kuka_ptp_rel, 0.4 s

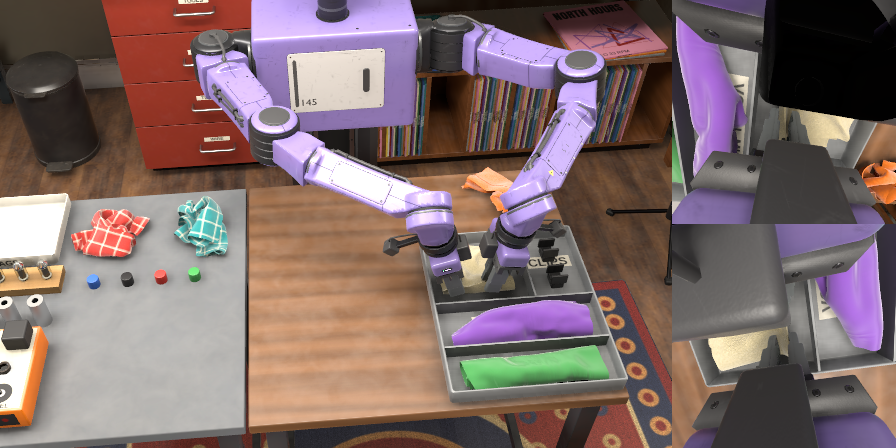R joints 91 -18 87 36 -49 -90 -11, 543 185 35, -1 30 -96, 100 0 -1, 16. L joints 102 52 74 89 -45 -94 -28, 542 254 36, -1 -17 -98, -100 0 1, 16. Torso joints 617. Base. Camera 1461 -80 1177, -69 4 -72, 8 100 -2

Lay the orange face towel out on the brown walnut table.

R: PTP_REL {A1 0.25, A2 -0.87, A3 0.11, A4 -2.19, A5 -0.10, A6 -0.09, A7 -1.30}
L: PTP_REL {A1 0.04, A2 -1.04, A3 0.14, A4 -1.65, A5 0.34, A6 -0.19, A7 -0.52}
